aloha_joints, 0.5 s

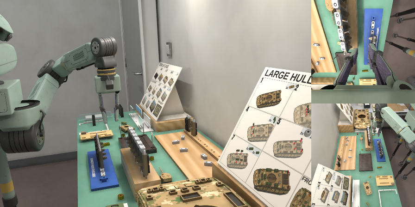R joints -78 113 53 125 49 103 31, 516 26 1005, 0 0 -100, -100 1 0, 29. Torso joints 566. Base. Camera 422 -1011 1275, 24 95 -22, 96 -26 -6
[-1.369, 1.975, 0.921, 2.182, 0.853, 1.805, 0.542, 0.24, 0.566, 0.000, 0.000, 0.000]

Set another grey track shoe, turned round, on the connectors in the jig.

[-1.368, 1.975, 0.921, 2.182, 0.853, 1.804, 0.541, 0.24, 0.566, 0.005, 0.071, 0.002]
